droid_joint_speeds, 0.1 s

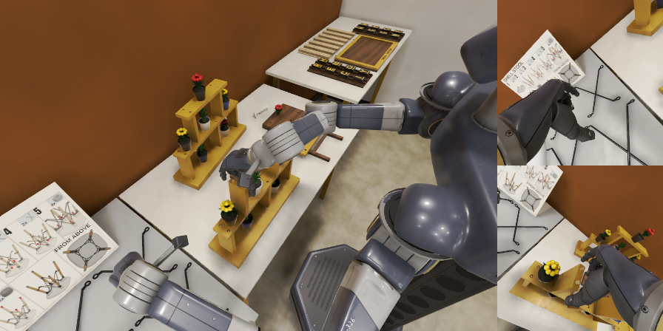R joints -26 85 -63 66 33 -107 75, 466 197 295, 1 0 -100, 100 -2 1, 56, tips 15 -2 124, 15 95 125, 7 43 74, -10 41 63, -22 40 58. L joints 75 75 -72 70 79 -65 -15, 542 500 192, 0 0 -100, -100 8 0, 56, tips 15 2 124, 15 -95 125, 6 -44 74, -10 -40 66, -22 -39 60. Torso joints 521. Base. Camera 202 530 846, 37 -55 -74, -84 -54 -2

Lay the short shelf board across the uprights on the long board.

[-0.09, 0.32, 0.18, -0.20, 0.08, -0.17, -0.20, 0.41, 0.000, 0.000, 0.000, 0.000, 0.000, 0.000, 0.000, 0.000, 0.000, 0.000, 0.001, 0.010, 0.000, 0.000, 0.000, -0.13, -0.02, -0.04, 0.18, -0.17, 0.03, 0.33, 0.42, 0.000, 0.000, 0.000, 0.000, 0.000, 0.000, 0.000, 0.000, 0.000, 0.000, 0.000, 0.000, 0.000, 0.000, 0.000, 0.000, 0.000, 0.000, 0.00]
